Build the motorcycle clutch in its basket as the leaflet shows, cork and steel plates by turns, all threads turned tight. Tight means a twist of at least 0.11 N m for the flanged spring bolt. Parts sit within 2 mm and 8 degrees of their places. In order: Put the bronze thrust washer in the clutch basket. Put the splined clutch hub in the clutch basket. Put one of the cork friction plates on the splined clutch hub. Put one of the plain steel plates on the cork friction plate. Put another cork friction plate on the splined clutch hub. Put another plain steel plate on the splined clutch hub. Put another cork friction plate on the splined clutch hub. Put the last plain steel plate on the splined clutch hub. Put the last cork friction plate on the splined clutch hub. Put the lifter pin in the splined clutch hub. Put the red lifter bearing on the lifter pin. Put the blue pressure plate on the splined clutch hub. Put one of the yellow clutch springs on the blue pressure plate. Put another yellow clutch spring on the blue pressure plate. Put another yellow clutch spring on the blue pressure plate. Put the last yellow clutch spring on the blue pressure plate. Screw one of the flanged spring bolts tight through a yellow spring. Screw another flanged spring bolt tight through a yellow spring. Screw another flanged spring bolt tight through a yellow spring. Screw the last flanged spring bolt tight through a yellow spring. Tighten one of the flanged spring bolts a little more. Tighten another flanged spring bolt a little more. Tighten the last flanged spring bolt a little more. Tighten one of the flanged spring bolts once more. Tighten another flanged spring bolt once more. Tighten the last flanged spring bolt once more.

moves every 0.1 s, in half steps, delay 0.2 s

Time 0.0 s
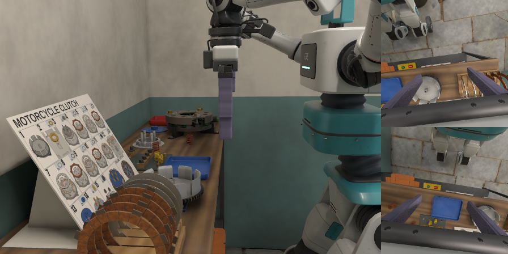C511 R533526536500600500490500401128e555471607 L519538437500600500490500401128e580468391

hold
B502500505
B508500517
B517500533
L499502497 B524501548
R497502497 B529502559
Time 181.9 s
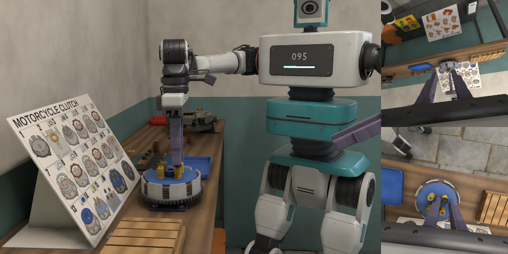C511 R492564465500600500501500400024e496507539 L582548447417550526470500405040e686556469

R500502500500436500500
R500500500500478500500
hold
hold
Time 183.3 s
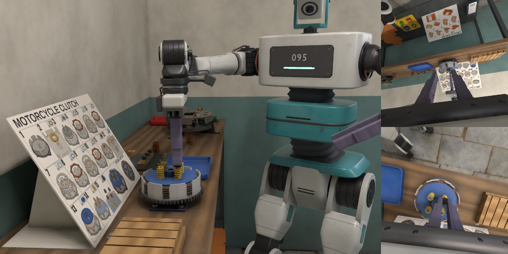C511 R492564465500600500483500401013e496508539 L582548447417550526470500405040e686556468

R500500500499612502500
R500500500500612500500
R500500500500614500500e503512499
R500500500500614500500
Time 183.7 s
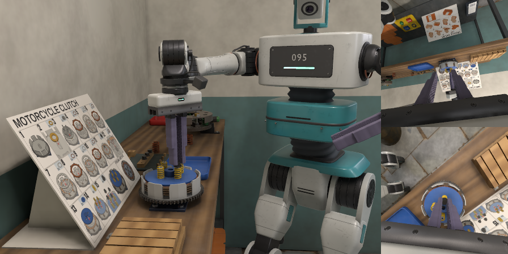C511 R492564465500600500414500449013e496509539 L582548447417550526470500405040e686556468

R500500500500614500500
R500500500502614501500
R500500500502612501500
R500500500500612500500
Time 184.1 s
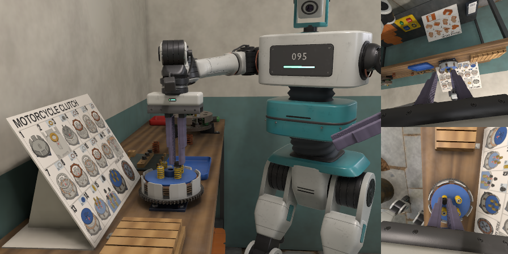C511 R492564465500600500406500534013e497511539 L582548447417550526470500405040e686556469

R500500500499614502500
R500500500502614501500
R500500500500612500500
R500500500500612500500
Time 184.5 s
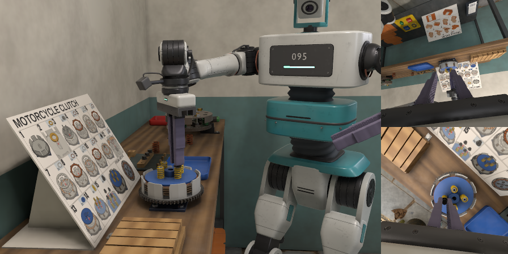C511 R492564465500600500465500594013e497512538 L582548447417550526470500405040e686556469

R500500500500614500500e505516498
R500500500502614501500
R500502500502614501500
R500502500500614500500
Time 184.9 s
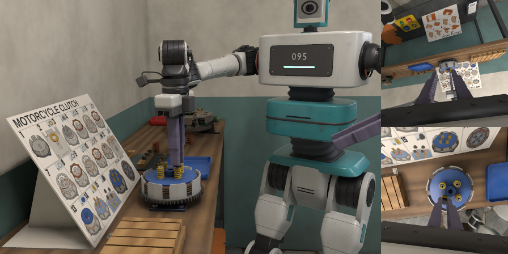C511 R492564465500600500539500592013e498514538 L582548447417550526470500405040e686556469

R500502500500604500511
R500502500500564500500
R500500500500522500500
hold
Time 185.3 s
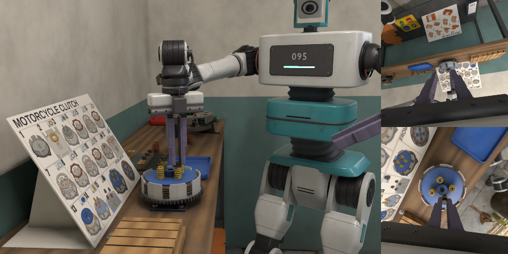C511 R492564465500600500598500521013e499516537 L582548447417550526470500405040e686556469

R500500500
hold
hold
R500498500500452500500
R500496500500404500500
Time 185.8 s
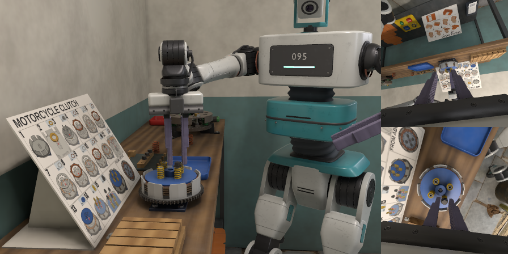C511 R492564465500600500599500511024e499516537 L582548447417550526470500405040e686556469

R500498500500388500500
R500498500500386500500
R500500500500386500500
R500500500500388500500
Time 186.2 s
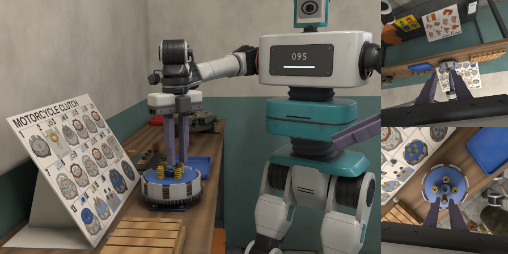C511 R492564465500600500577500564024e498514537 L582548447417550526470500405040e686556469

R500500500500388500500
R500500500498386499500
R500500500499386497500
R500500500501386498500
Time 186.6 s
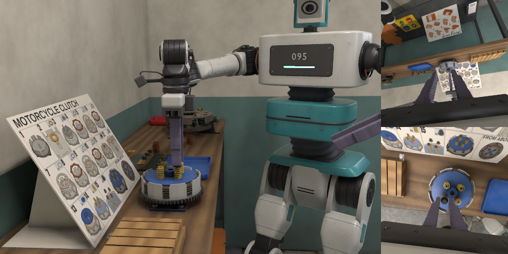C511 R492564465500600501511499599024e497512538 L582548447417550526470500405040e686556469

R500500500500386500500
R500498500500388500500e500498500
R500500500500388500500
R500502500500386500500
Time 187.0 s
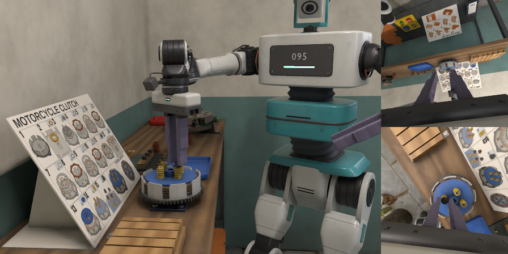C511 R492564465500600501423500564024e497510538 L582548447417550526470500405040e686556469

R500500500498386499500
R500498500499386497500
R500500500500386500500
R500500500500388500500
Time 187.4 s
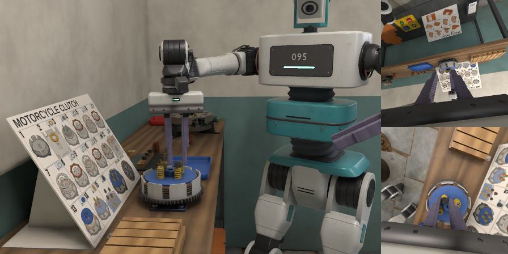C511 R492564465500600500402500483024e496509539 L582548447417550526470500405040e686556469

R500500500500388500500
R500500500500386500500
R500500500500386500500
R500502500500388500500
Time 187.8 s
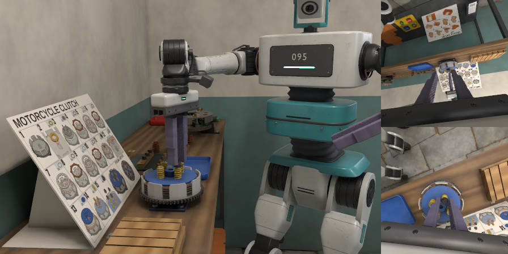C511 R492564465500600500450500414024e496508539 L582548447417550526470500405040e686556469

R500502500501388498500
R500502500501394498476
R500502500500434500500
hold
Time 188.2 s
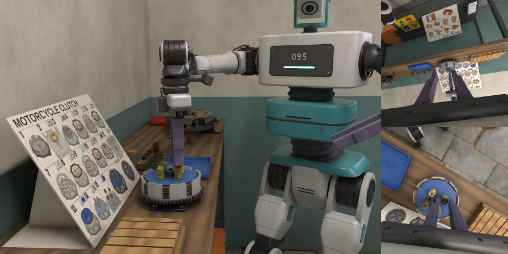C511 R492564465500600500534500406024e496507539 L582548447417550526470500405040e686556469

hold
R500500500500500500500
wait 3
R500500500500548500500
R500500500500598500500
